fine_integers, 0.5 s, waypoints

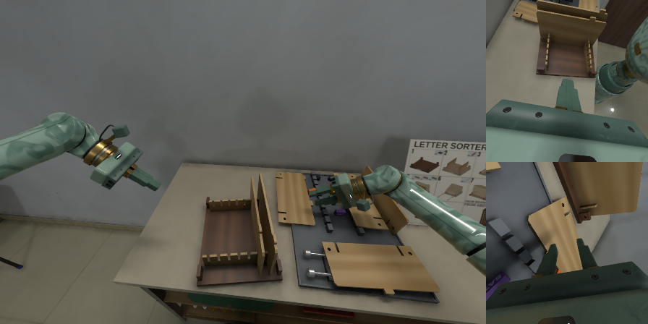R 552 -255 866, 21 76 -62, 17 60 78, 38. L 483 239 1005, -7 -70 -71, -100 9 0, 0. Base. Head 0 39. Camera 170 0 1340, 78 0 -63, 0 -100 0
55209,-25546,86596,3692,27035,13101,3800,48277,23880,100488,16687,-18293,6847,0,0,0,0,19,6809

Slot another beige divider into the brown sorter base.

56641,-26964,85885,11715,26554,8341,3800,48257,23889,100524,16689,-18293,6851,0,12,-8,1,19,6809
